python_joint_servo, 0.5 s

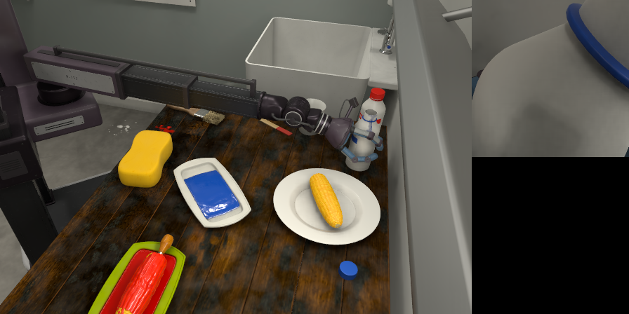R joints 48 203 199 1 -16 88, 767 -806 82, 64 -72 -28, -74 -67 3, 41, tips 0 -47 146, 14 11 141, -16 13 142. Torso joints 471. Camera 11 -1362 741, 37 68 -63, 88 -48 1
arm.servo_j([0.844, 0.203, 0.199, 0.010, -0.281, 1.530])
arm.gripper.move(0.041)
arm.move_thumb(0.000, -0.047, 0.146)
arm.move_index(0.014, 0.011, 0.141)
arm.move_middle(-0.016, 0.013, 0.142)
torso.move(0.471)

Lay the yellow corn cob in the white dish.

arm.servo_j([0.844, 0.201, 0.196, 0.004, -0.281, 1.532])
arm.gripper.move(0.129)
arm.move_thumb(0.000, -0.081, 0.146)
arm.move_index(0.062, 0.035, 0.146)
arm.move_middle(-0.061, 0.035, 0.147)
